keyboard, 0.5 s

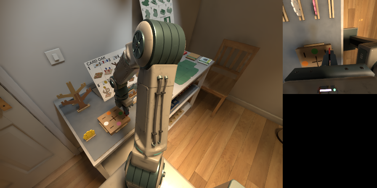R -89 589 446, 10 99 -10, 69 -14 -71, 3. Base. Camera 684, 0 70 71, 100 0 0

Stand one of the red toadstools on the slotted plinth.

> a77 f9 s50 k4 l4 x3
